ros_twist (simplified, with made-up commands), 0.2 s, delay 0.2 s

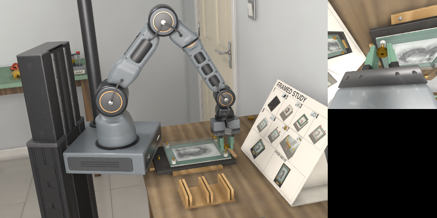R 438 87 64, 0 0 -100, -94 -34 0, 24. Base. Camera 526 -1324 711, -20 92 -33, 98 19 -8

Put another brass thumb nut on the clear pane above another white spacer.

twist: {linear: {x: 0.000, y: 0.001, z: -0.029}, angular: {x: 0.00, y: 0.00, z: 0.00}}
gripper: {position: 0.000}
cmd_vel: {linear: {x: 0.000, y: 0.000}, angular: {z: 0.00}}
